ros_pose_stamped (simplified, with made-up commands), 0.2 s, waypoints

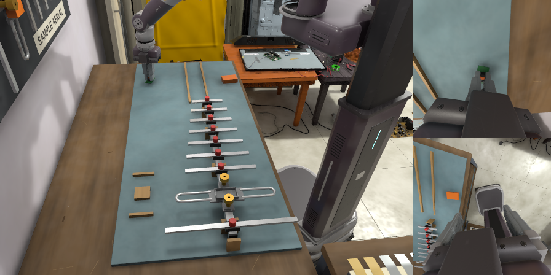R 344 68 260, 0 0 -100, 0 -100 0, 94. L 492 514 39, 0 -1 -100, 69 72 -1, 11. Base. Camera -612 948 667, 65 -42 -63, -53 -85 2
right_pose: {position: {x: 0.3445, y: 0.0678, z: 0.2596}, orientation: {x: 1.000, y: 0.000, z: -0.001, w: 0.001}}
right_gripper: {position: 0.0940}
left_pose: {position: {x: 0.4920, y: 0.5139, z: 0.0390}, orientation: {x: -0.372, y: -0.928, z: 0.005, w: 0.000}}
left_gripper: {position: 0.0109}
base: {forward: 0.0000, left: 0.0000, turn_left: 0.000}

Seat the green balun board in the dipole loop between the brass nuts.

right_pose: {position: {x: 0.3443, y: 0.0675, z: 0.2597}, orientation: {x: 1.000, y: 0.000, z: -0.001, w: 0.001}}
left_pose: {position: {x: 0.4563, y: 0.5186, z: 0.0555}, orientation: {x: -0.401, y: -0.916, z: 0.006, w: 0.001}}
left_gripper: {position: 0.0005}
base: {forward: -0.0001, left: 0.0000, turn_left: 0.000}
